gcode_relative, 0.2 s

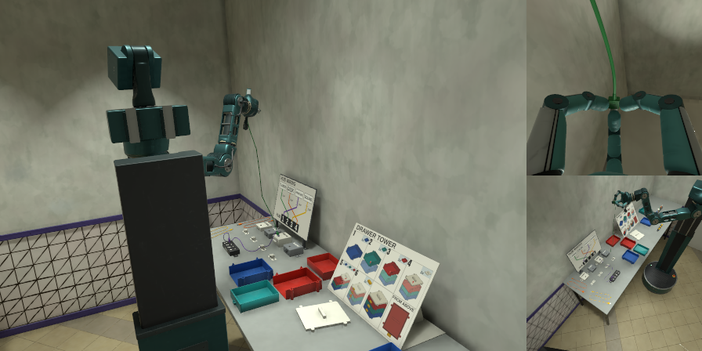R 559 -519 780, 91 -38 17, 19 75 63, 14, tips 0 -18 137, 15 9 137, -9 5 134. Base. Camera -1036 118 825, 89 -39 -23, -41 -91 -6

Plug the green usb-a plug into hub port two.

G91 G1 X0.0 Y0.0 Z0.0 A0.0 B0.0 C0.0 S0.0
